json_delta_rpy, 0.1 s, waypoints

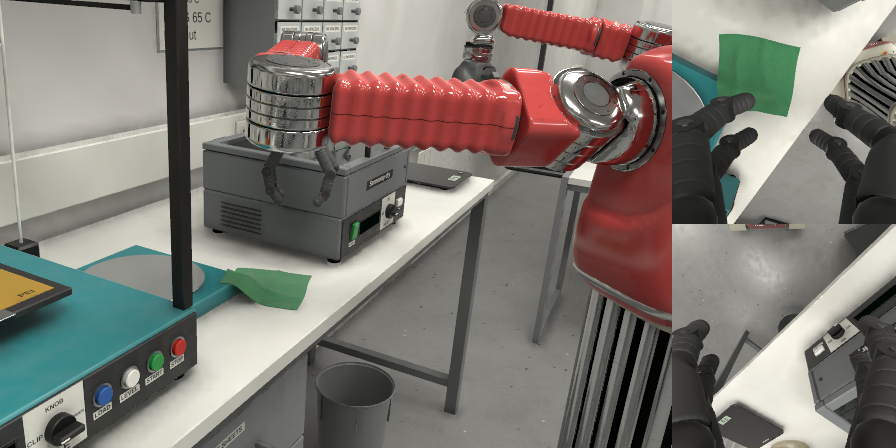R 535 98 1101, 0 0 -100, 0 100 0, 126, tips 18 -74 147, 18 74 147, -18 74 147, -18 -74 147. L 386 498 1028, 0 0 -100, -30 -95 0, 60, tips 18 43 147, 18 -33 147, -18 -33 147, -18 34 147. Camera -640 769 1349, 90 -30 -33, -30 -95 6

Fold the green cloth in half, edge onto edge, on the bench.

{"right": {"position": {"x": 0.3, "y": -0.2, "z": 0.0}}, "left": {"position": {"x": -1.7, "y": 0.7, "z": -35.1}, "rotation": {"roll": 0.1, "pitch": 0.2, "yaw": -2.0}, "grip": 0.35, "thumb": {"thumb_x": 0.0, "thumb_y": -12.7, "thumb_z": 0.0}, "index": {"index_x": 0.0, "index_y": 5.0, "index_z": 0.0}, "middle": {"middle_x": 0.0, "middle_y": 5.0, "middle_z": 0.0}, "ring": {"ring_x": 0.0, "ring_y": -5.0, "ring_z": 0.0}}}
